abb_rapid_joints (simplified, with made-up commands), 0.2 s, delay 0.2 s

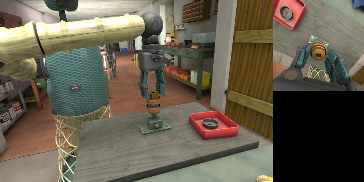R joints 103 -1 94 92 -77 -94 -93, 581 304 159, 0 0 -100, 11 -99 0, 54. Torso joints 485. Camera 1110 90 362, -91 26 -33, 30 95 -8
MoveAbsJ [103.2,-1.1,94.1,91.6,-76.9,-93.5,-92.9], v10, fine, tool0;
g_MoveTo 53.5;
Set_torso [485.1];

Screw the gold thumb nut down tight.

MoveAbsJ [103.2,-1.1,94.1,91.6,-76.8,-93.4,-93.5], v10, fine, tool0;
g_MoveTo 13.6;
